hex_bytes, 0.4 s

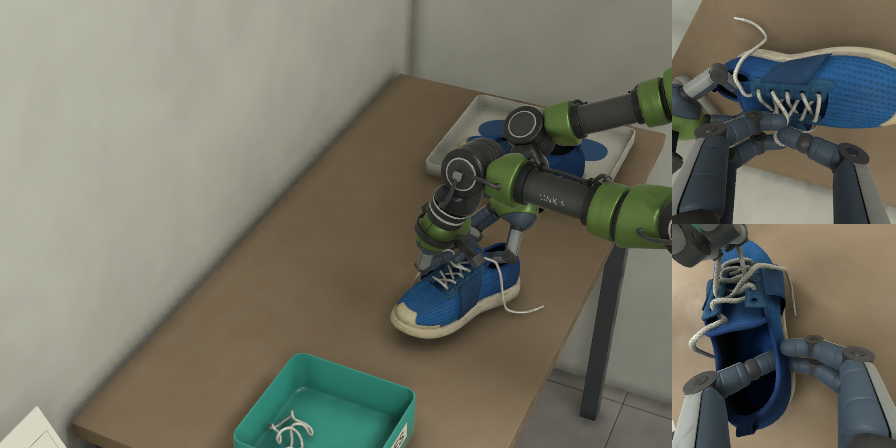R 220 1156 1481, -59 74 -33, -48 1 88, 1, tips 0 -10 127, 12 5 128, -12 9 132. L 170 1101 1416, 17 87 47, -80 40 -45, 0, tips 0 1 128, 12 -6 130, -12 -2 131. Base. Camera 1213, -1 59 81, 100 1 0

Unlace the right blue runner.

7FE8027FF800800800FFF800800800800800800800800800800800800800800800FFF8007E57F18008097F28008117F6800800800
